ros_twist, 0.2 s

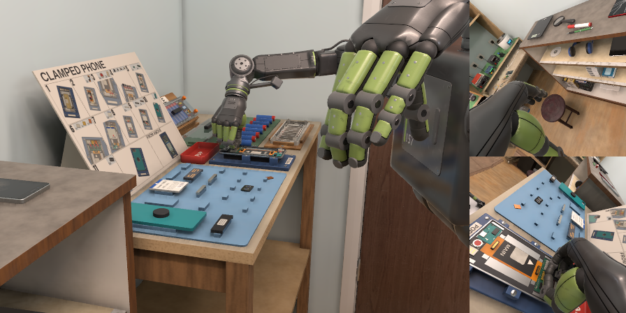R 388 -456 25, 0 1 -100, 35 94 1, 0, tips 17 40 105, 20 51 106, 7 43 70, -10 40 62, -21 40 56. L 294 370 277, 0 0 -100, -83 -55 -1, 96, tips 15 12 123, 21 -106 124, 4 -106 125, -13 -107 122, -28 -104 102. Base. Camera 439 792 388, -4 -96 -29, -100 4 1

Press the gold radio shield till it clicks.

right_twist: {linear: {x: 0.004, y: -0.003, z: 0.027}, angular: {x: 0.00, y: 0.00, z: 0.00}}
right_gripper: {position: 0.000}
right_thumb: {thumb_x: 0.000, thumb_y: 0.000, thumb_z: 0.000}
right_index: {index_x: 0.000, index_y: 0.000, index_z: 0.000}
right_middle: {middle_x: 0.000, middle_y: 0.001, middle_z: -0.009}
right_ring: {ring_x: 0.000, ring_y: 0.000, ring_z: -0.008}
right_little: {little_x: 0.002, little_y: -0.005, little_z: -0.004}
left_twist: {linear: {x: 0.000, y: 0.000, z: 0.000}, angular: {x: 0.00, y: 0.00, z: 0.00}}
left_gripper: {position: 0.096}
left_thumb: {thumb_x: 0.000, thumb_y: 0.000, thumb_z: 0.000}
left_index: {index_x: 0.000, index_y: 0.000, index_z: 0.000}
left_middle: {middle_x: 0.000, middle_y: 0.000, middle_z: 0.000}
left_ring: {ring_x: 0.000, ring_y: 0.000, ring_z: 0.000}
left_little: {little_x: 0.000, little_y: 0.000, little_z: 0.000}
cmd_vel: {linear: {x: 0.000, y: 0.000}, angular: {z: 0.00}}
